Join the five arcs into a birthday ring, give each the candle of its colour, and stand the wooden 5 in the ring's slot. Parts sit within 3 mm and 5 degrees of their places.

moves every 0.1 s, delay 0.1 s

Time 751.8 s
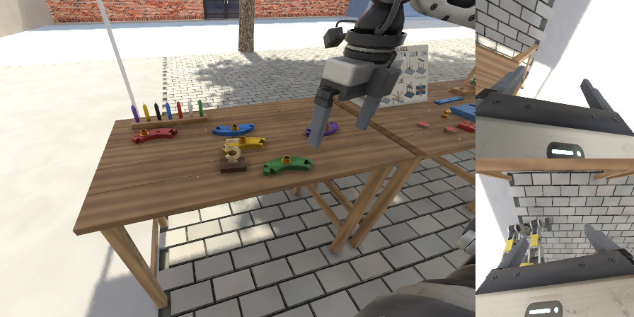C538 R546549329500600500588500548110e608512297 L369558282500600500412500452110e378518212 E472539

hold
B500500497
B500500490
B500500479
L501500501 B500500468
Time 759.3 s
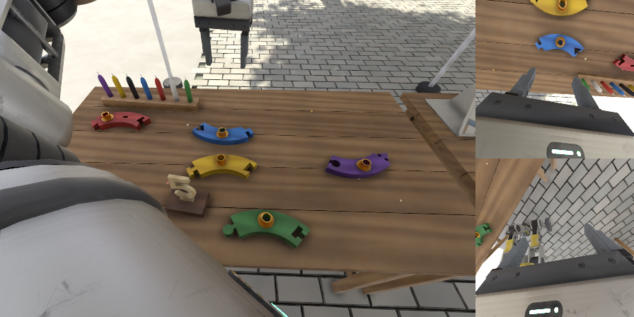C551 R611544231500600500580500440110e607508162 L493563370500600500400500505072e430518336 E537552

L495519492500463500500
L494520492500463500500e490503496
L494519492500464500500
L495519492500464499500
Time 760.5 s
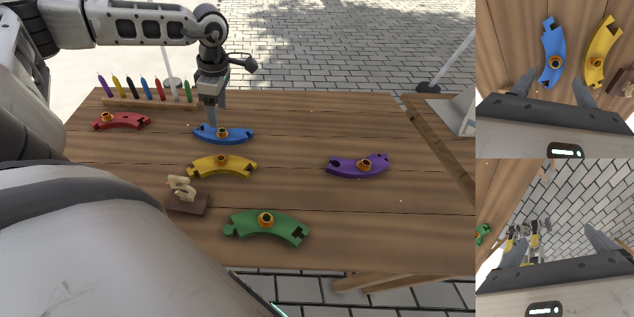C551 R611545231500600500580500440110e607508162 L487595360500600500482500402072e422527332 E537552

L500516500e502501502
L500507500e502499502
Le500499500
L500500500
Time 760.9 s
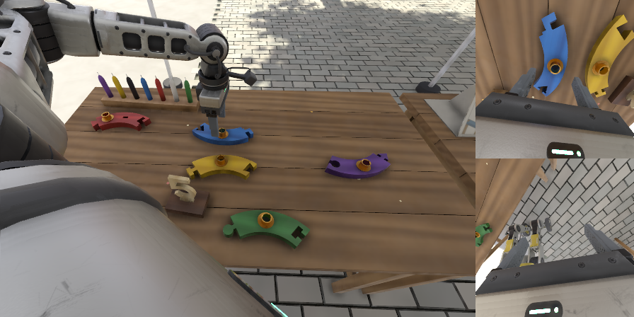C551 R611545231500600500580500440110e607508162 L487599360500600500483500401072e422527333 E537552

hold
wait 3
L500507500
L500515500
L500524500
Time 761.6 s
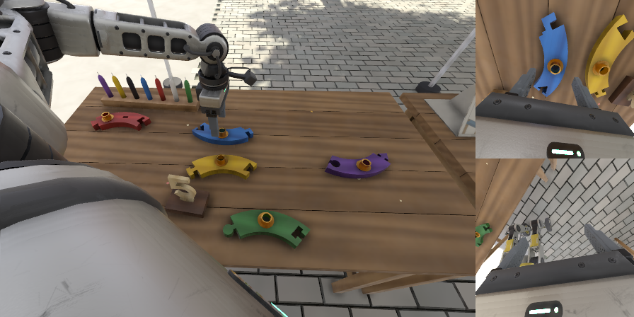C551 R611545231500600500580500440110e607508162 L487601360500600500483500401072e423528333 E537552

L500528501
L500524500
L500516500
L500507500
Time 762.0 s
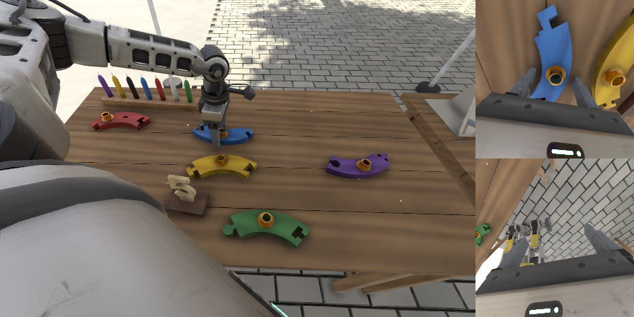C551 R611545231500600500580500440110e607508162 L487611360500600500483500401072e425531334 E537552

L500502500
hold
L500500500500499500460
L500500500500499500460
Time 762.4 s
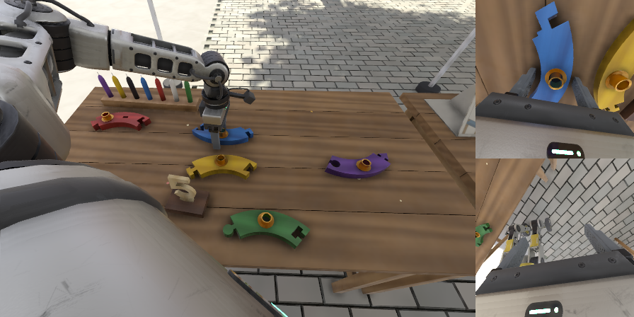C551 R611545231500600500580500440110e607508162 L487613360500600500483500401072e425531334 E537552

L500500500500500500460
L500500500500501500490
L500500500500500500490
L500500500500500500490
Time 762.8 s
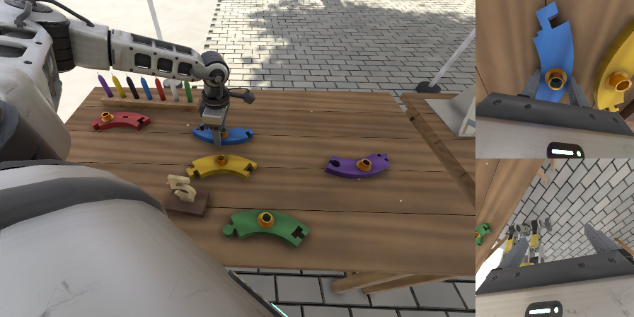C551 R611545231500600500580500440110e607508162 L487613360500600500483500401049e425531334 E537552

hold
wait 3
L500494500
L499489500500498500500
L492484500500490500500
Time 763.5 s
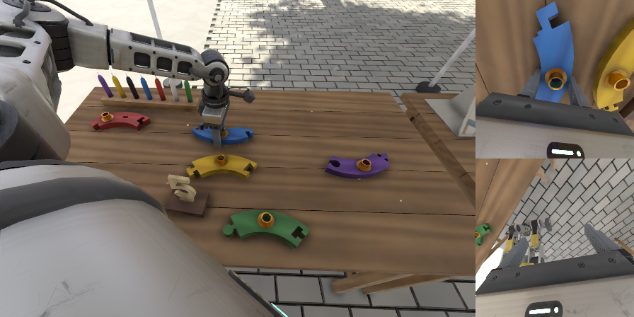C551 R611545231500600500580500440110e607508162 L487611360500600500484500401049e425531334 E537552

L483482499500481500500
L477484499500474500500
L473488499500469500500
L471491499500466500500
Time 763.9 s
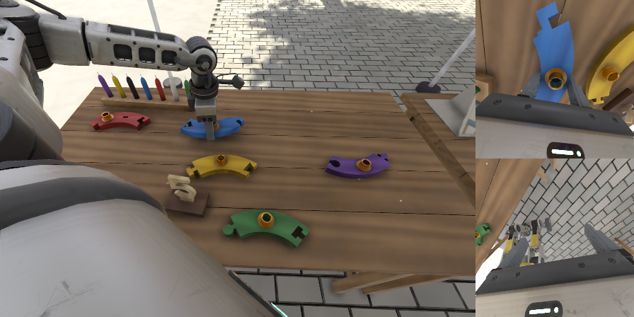C551 R611545231500600500580500440110e607508162 L479605360500600500514500401049e418529330 E537552

L470493498500466500500
L471494498500466500500
L471494498500466500500
L471495499500466501500
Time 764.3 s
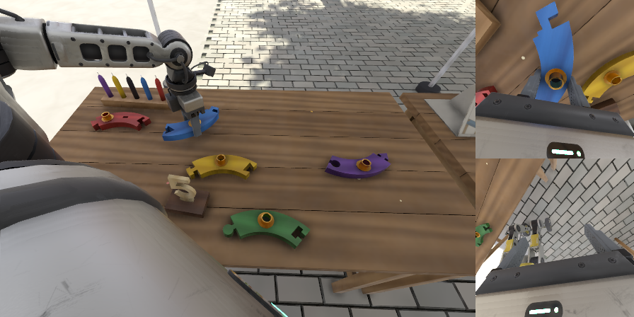C551 R611545231500600500580500440110e607508162 L465601359500600500566500424049e406529321 E537552

L471496499500466501500
L471496499500466500500
L471496498500467500500
L471497498500467500500e486502481
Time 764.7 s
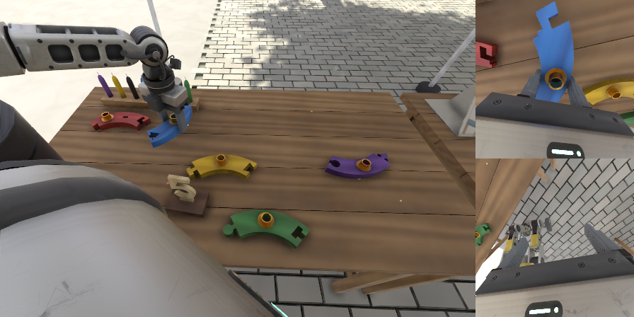C551 R611545231500600500580500440110e607508162 L454600359500600500592500460049e400528315 E537552

Re500501499 L471498499500466500500e486504481
L471500499500466500500
L473503499500468500500
L478508499500475501500
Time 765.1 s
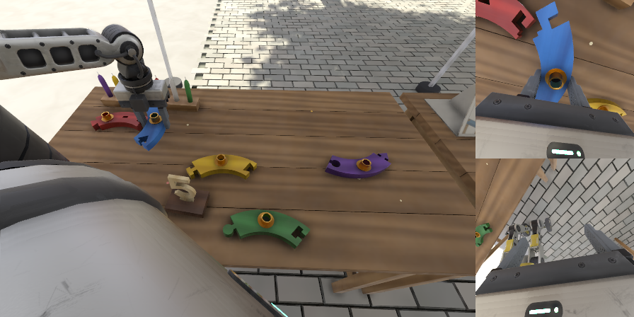C551 R611544231500600500580500440110e607508162 L442599358500600500600500509049e395529306 E537552

L486511500500483501500
L493512499500492500500
L497510500
L499505500500500500500
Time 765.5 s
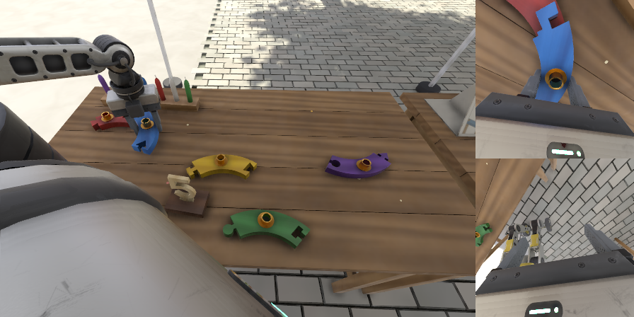C551 R611544231500600500580500440110e607508162 L436604358500600500595500530049e393529303 E537552

hold
hold
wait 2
L501503500
L501507500
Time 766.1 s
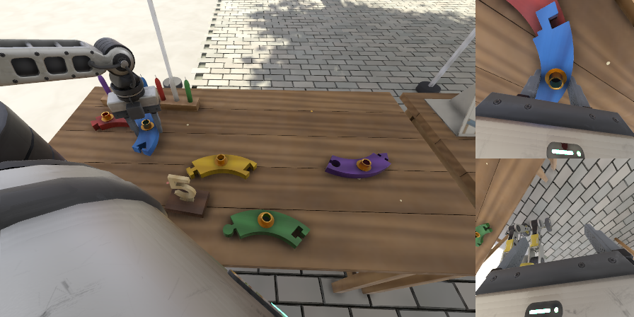C551 R611544231500600500580500440110e607508162 L436605358500600500596500530049e393529304 E537552

L500508500
L500506500
L500506500
L500508500
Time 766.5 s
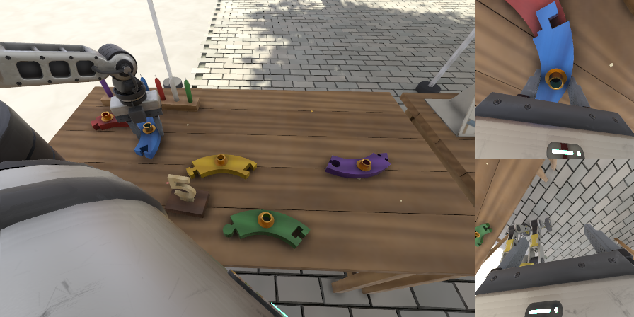C551 R611544231500600500580500440110e607508162 L436608358500600500596500530049e394529305 E537552

L500509500
L500509500
L500507500
L500505500
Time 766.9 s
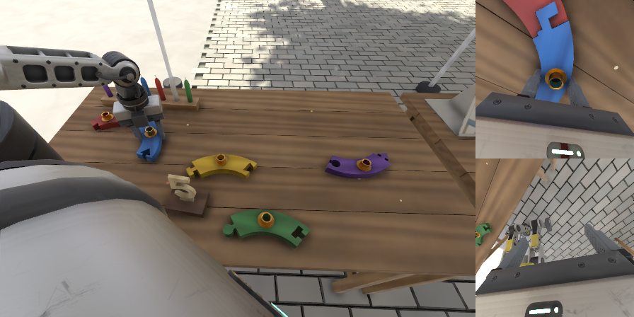C551 R611544231500600500580500440110e607508162 L436612358500600500596500530049e394529306 E537552

hold
hold
hold
L500501500500500500516
hold
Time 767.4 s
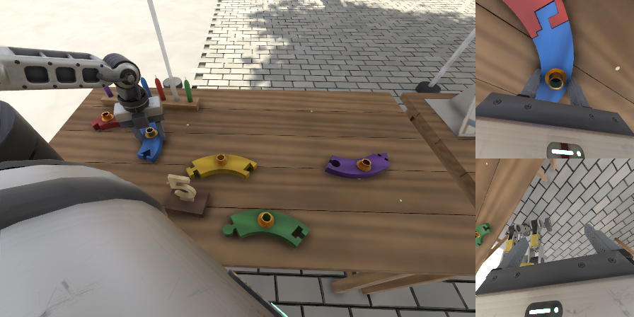C551 R611544231500600500580500440110e607508162 L436612358500600500596500530051e394529306 E537552

hold
hold
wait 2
L500494500
L500487500
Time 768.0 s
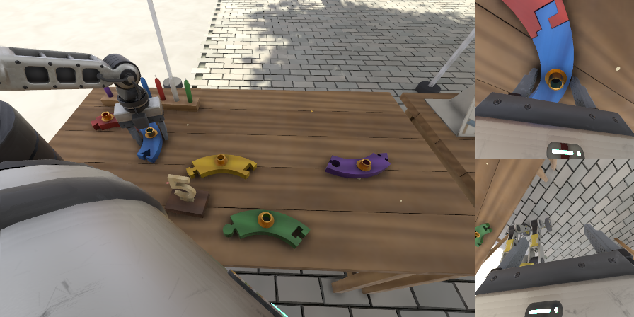C551 R611544231500600500580500440110e607508162 L436613358500600500596500529065e394529306 E537552

L500479500
L501475500500500500506
L508476499500503500500
L519481496500507500500
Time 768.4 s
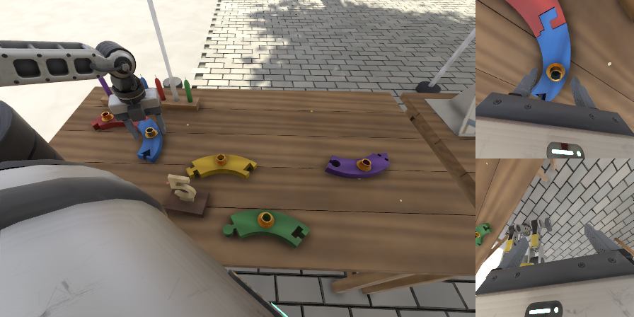C551 R611544231500600500580500440110e607508162 L436605358500600500596500530072e393528304 E537552

L534486493500512500500
L547489491500516500500
L555492490499519500500
L558494489499521500500
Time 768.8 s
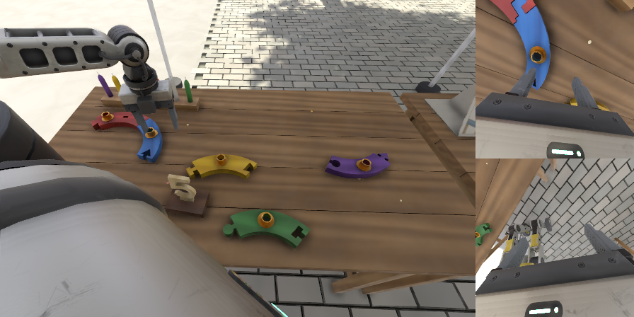C551 R611544231500600500580500440110e607508162 L450598355500600500599500514071e396528309 E537552

L559497488500521500500
Re500500500 L560497489500521500500e537496536
L560497489500521500500
L560497490500521500500
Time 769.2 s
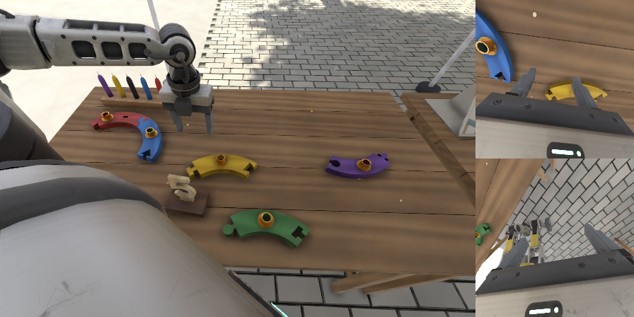C551 R611544231500600500580500440110e607508162 L475596350500600500598500482071e410528324 E537552

L559499488500521499500
L559498488500521499500
L560497488500521499500e554496520
L560497489500521500500e558496517
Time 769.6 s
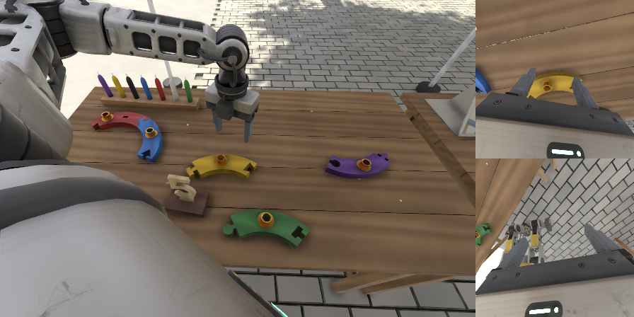C551 R611544231500600500580500440110e607508162 L501595346500600500588500453071e430527336 E537552

L560497490500521500500e559498511
L560498489500521499500e557500506
L559498488500522499500e557502501
L560496488500522499500e558500496
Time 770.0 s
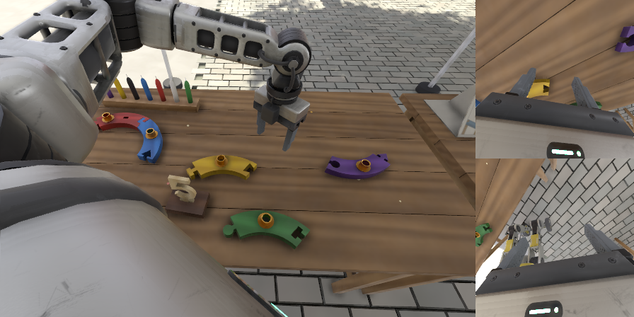C551 R611545231500600500580500440110e607508162 L526595341499600500569500428071e456526342 E537552

L560497488500521500500
L560498489500521500500
L559499489500521499500
L559500490501521499500
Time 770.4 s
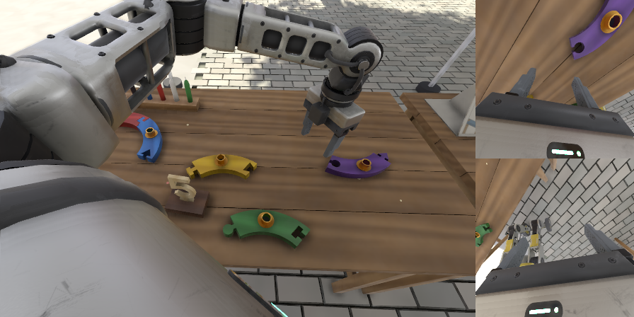C551 R611544231500600500580500440110e607508162 L552593336499600500543500410071e481527338 E537552

L555502490501519499500
L548505491500517499500
L535509494500513499500
L523513497501508500500
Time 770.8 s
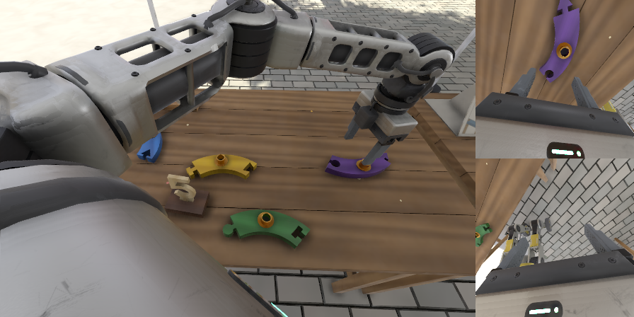C551 R611544231500600500580500440110e607508162 L577594331500600499513499401071e507531323 E537552

L512514500501504500500
L504512500
L500507501
hold
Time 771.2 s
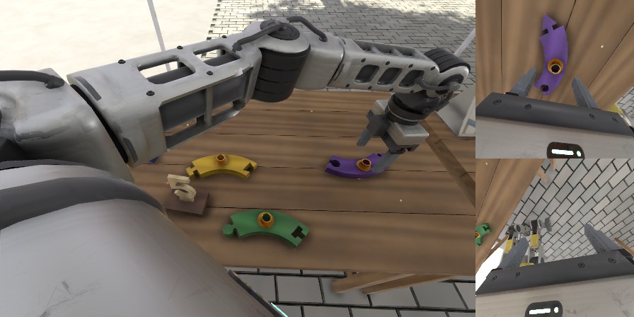C551 R611544231500600500580500440110e607508162 L582599330500600500507500400071e511534319 E537552

hold
hold
L499507500
L499515500
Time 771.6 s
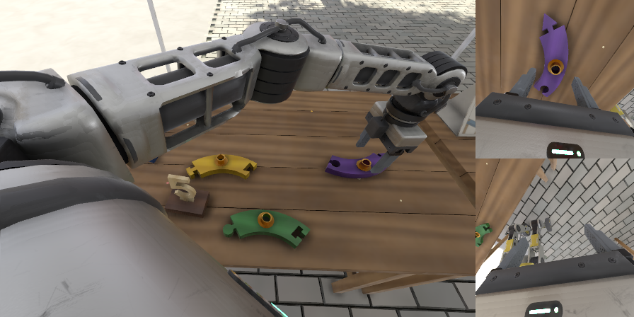C551 R611544231500600500580500440110e607508162 L582600330500600500507500400071e511534319 E537552

L499524500
L500527500
L500523500
L500515500
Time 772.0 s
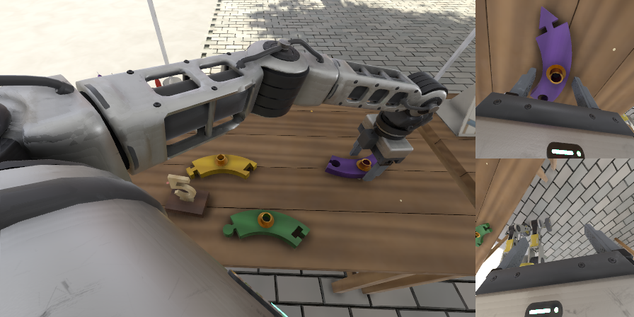C551 R611544231500600500580500440110e607508162 L581610330500600500507500400071e512539317 E537552

L500507500
L500502500
hold
L500500500500500500460
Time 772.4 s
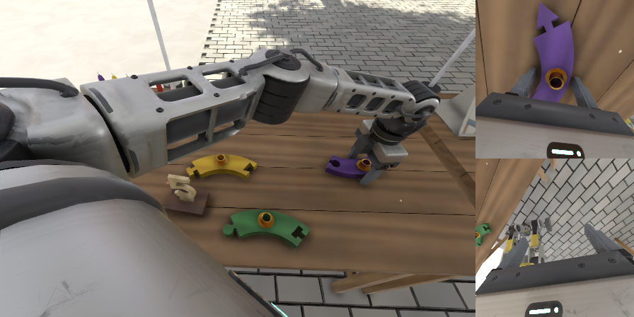C551 R611544231500600500580500440110e607508162 L581612330500600500507500400071e513541316 E537552

L500500500500500500460
L500500500500500500460
L500500500500500500490
L500500500500500500490
L500500500500500500490
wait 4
L500494500
L498486500500499500500
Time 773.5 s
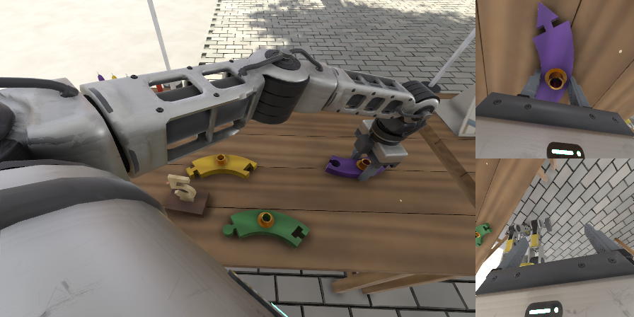C551 R611544231500600500580500440110e607508162 L581612330500600500508500400049e513541316 E537552

L489476500
L477471499500498500500
L462474499500496500500
L451481498499495500500
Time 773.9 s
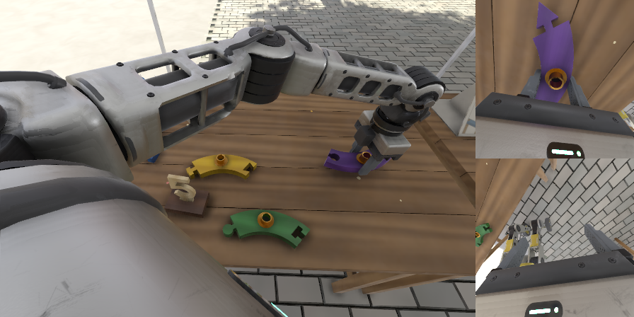C551 R611544231500600500580500440110e607508162 L577604330500600501509501400049e506535324 E537552

L443488497499494500500
L439493497499494501500
L436497497500494501500
L435499497500494501500
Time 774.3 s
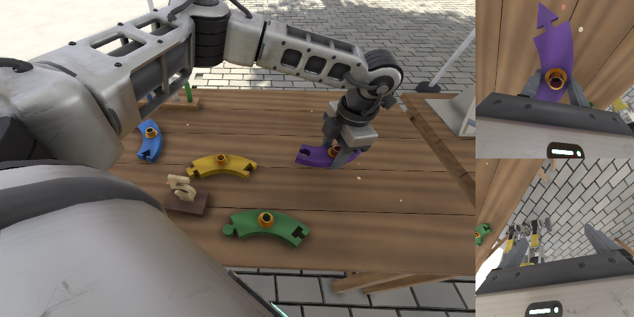C551 R611544231500600500580500440110e607508162 L554598329501600500517500401049e483529337 E537552

L435499497499493501500e440493510
L435500497499493500500e439495505
L435500497500494500500e436496498
L435500496500494501500
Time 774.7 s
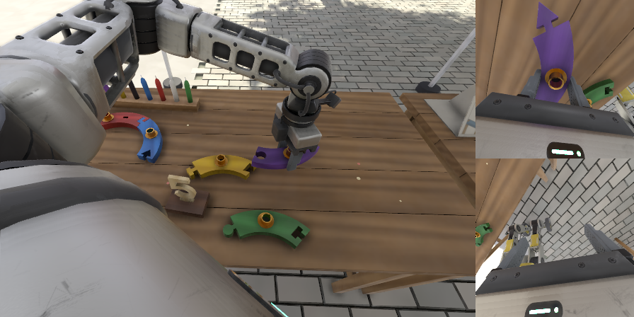C551 R611545231500600500580500440110e607508162 L527598328501600500526500404049e457527342 E537552

L436499497499493501500
L436500497499493501500
L435500497500494501500
L435500497500494501500
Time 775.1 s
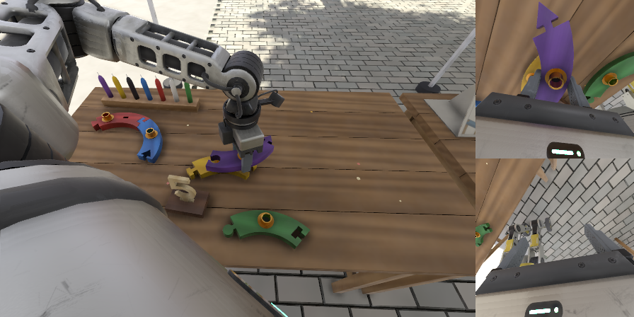C551 R611545231500600500580500440110e607508162 L496598326501600500537500407049e422528332 E537552

L436499497500494500500
L437499497500494500500
L437499497500494501500e447506435
L436499497500493501500e455508428
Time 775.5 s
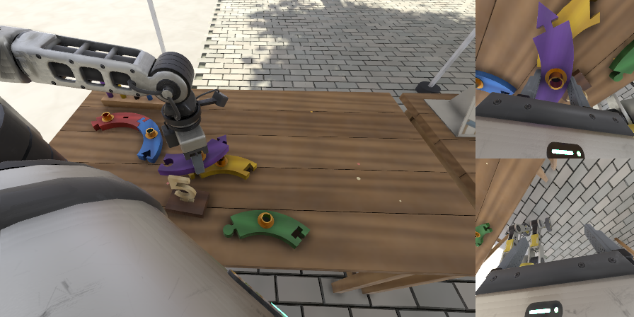C551 R611545231500600500580500440110e607508162 L472598325501600500544500410049e401529316 E537552

L436500497500493500500
L436501497500494500500
L440504497500494501500
L445506498500494501500e493499447
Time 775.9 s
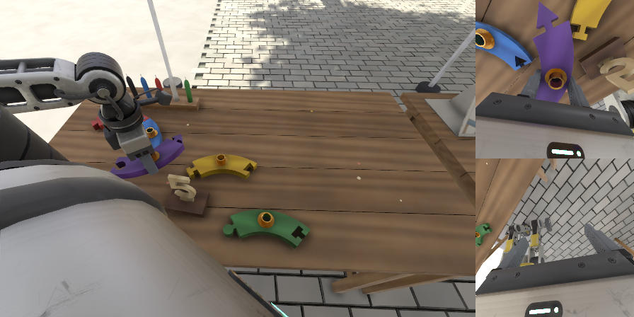C551 R611544231500600500580500440110e607508162 L445597324501600500552500414049e385530284 E537552

L457509499500496501500
L470513499500497500500
L484514500
L494512499
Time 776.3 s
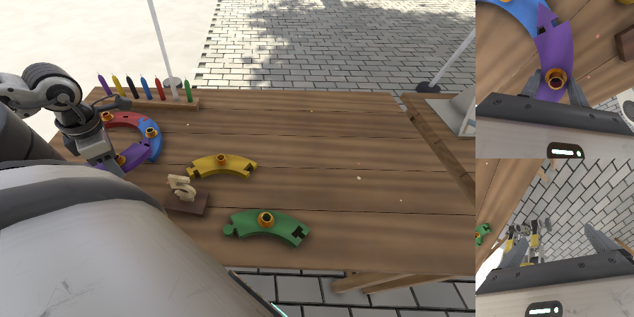C551 R611544231500600500580500440110e607508162 L426601323500600500557500418049e383529267 E537552

L499507500
hold
hold
hold
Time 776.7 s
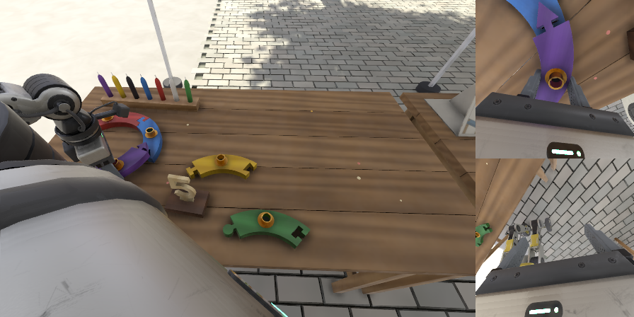C551 R611544231500600500580500440110e607508162 L424605323500600500558500418049e383529267 E537552

hold
L500503500
L500507500
L500508500
L500506500
L500507500e500503501
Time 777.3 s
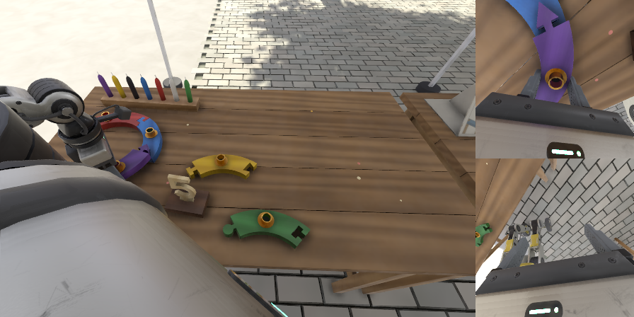C551 R611544231500600500580500440110e607508162 L424607323500600500558500418049e383529268 E537552

L500508500e501505503
L500509501
L500508500
L500507500
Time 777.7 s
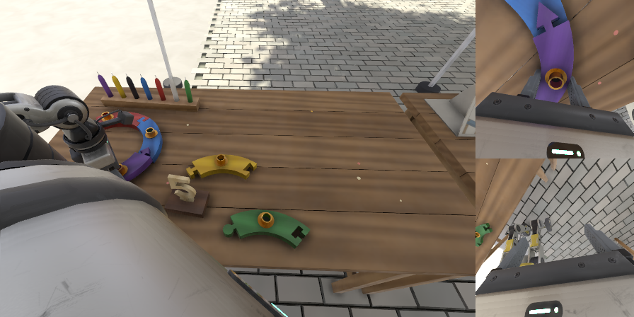C551 R611544231500600500580500440110e607508162 L424611323500600500558500418049e383530269 E537552

L500505500
hold
hold
L500501500500500500516
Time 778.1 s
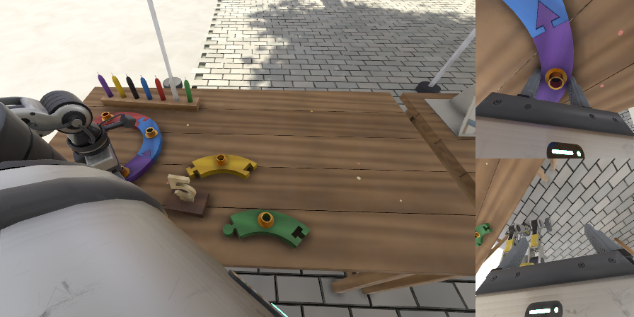C551 R611544231500600500580500440110e607508162 L424613323500600500558500418049e383530270 E537552

hold
hold
hold
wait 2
L500494500
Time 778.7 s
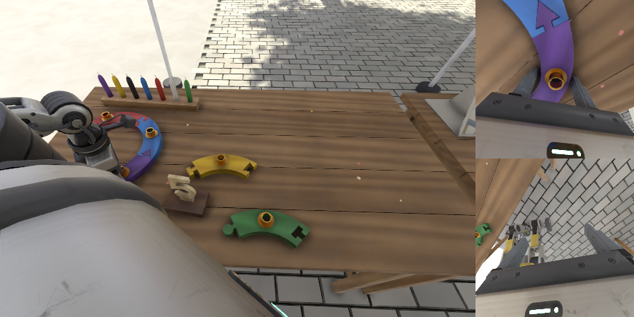C551 R611544231500600500580500440110e607508162 L424613323500600500558500418065e383530270 E537552

L500487500
L500479499
L502474499500500500506e500499491
L510474501500501500500e500501499
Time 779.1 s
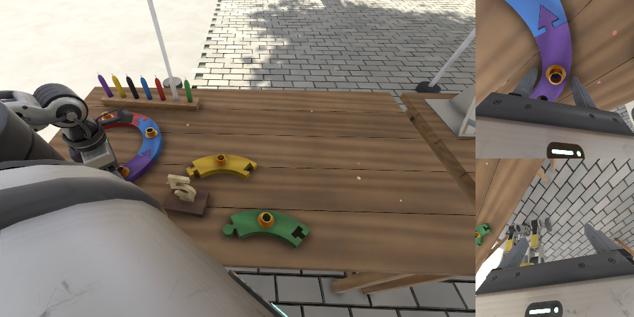C551 R611544231500600500580500440110e607508162 L424606323500600500558500418068e383529267 E537552

L521478501500504500500e501501512
L537481502500507500500e501500528
L550483503500508500500e505502546
L557484503500509500500e510502558
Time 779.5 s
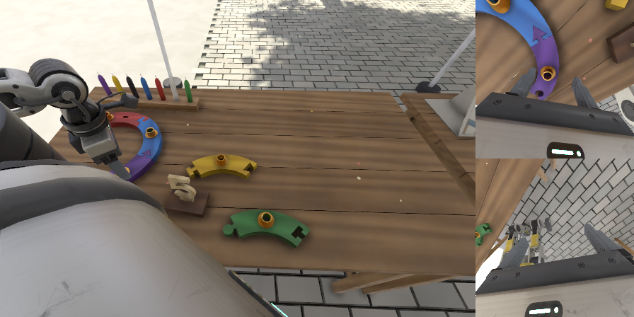C551 R611544231500600500580500440110e607508162 L436597324500600501552500415071e384530278 E537552

L559487503499510500500e519503567
L560488503499511500500
L561489503500511500500
L562489503500510499500
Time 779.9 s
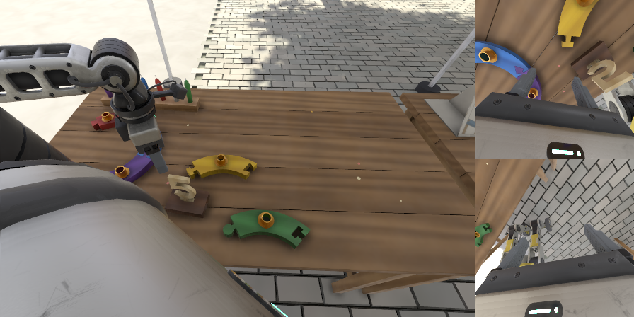C551 R611544231500600500580500440110e607508162 L458592325500600500540500408071e391530300 E537552

L562489503500510499500
L562489503500511499500
L561489503500511500500
L561489503500511500500
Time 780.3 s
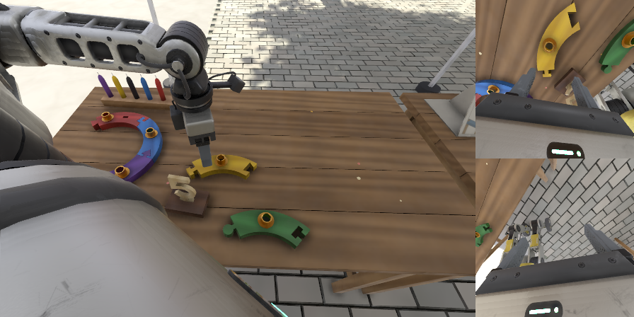C551 R611545231500600500580500440110e607508162 L485587326500600500526500403071e413526326 E537552

L562489503500511499500e562490528
L562489503500511499500e563488520
L561489503500510499500
L559490503500510500500
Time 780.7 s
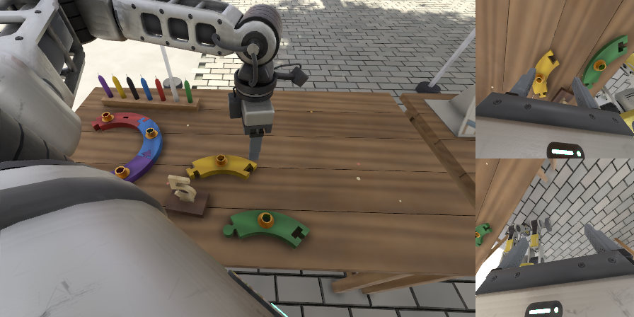C551 R611545231500600500580500440110e607508162 L511582328500600500510500401071e440522339 E537552

L556490503500510499500
L547491502501508499500
L537493502501506500500
L525495502500505500500
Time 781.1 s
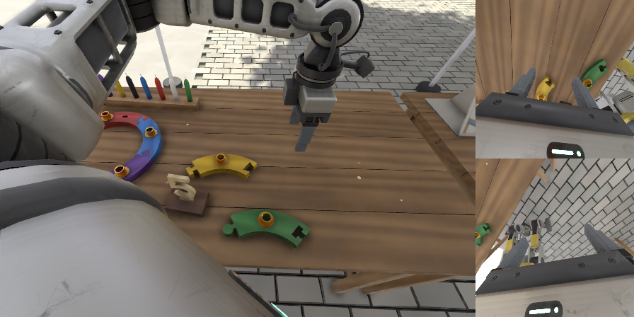C551 R611544231500600500580500440110e607507162 L536577329500600500496500400071e467519341 E537552

L515498501500503499500
L507499501
hold
L500500500
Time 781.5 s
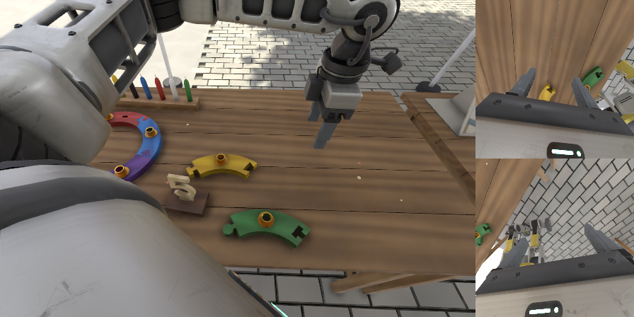C551 R611544231500600500580500440110e607507162 L542576329500600500492500400071e471518340 E537552

hold
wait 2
B499500497
B497500490
B495500479
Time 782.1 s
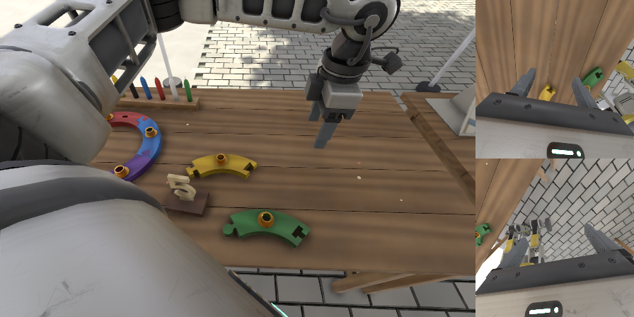C551 R611544231500600500580500440110e607507161 L542576329500600500492500400071e471518340 E537552

R500500499 B493500467
L501500499 B491500457
R500500499 B489501447
B487501439
